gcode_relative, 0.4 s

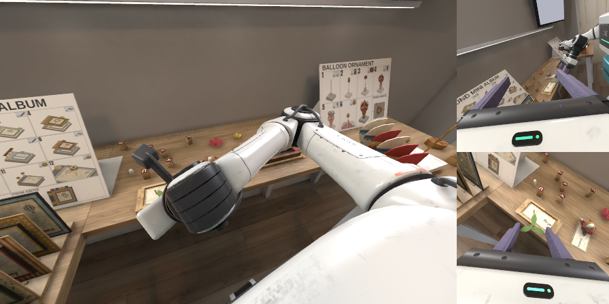R 396 -5 66, 60 22 -77, 34 -94 0, 69. L 375 318 279, 42 -90 -7, -89 -40 -21, 128. Base. Head -29 42. Camera 143 -40 415, 65 -36 -67, -48 -88 0

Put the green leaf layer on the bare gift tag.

T1 G91 G1 X40.2 Y16.4 Z-0.9 A0.0 B0.0 C-0.5 S66.1
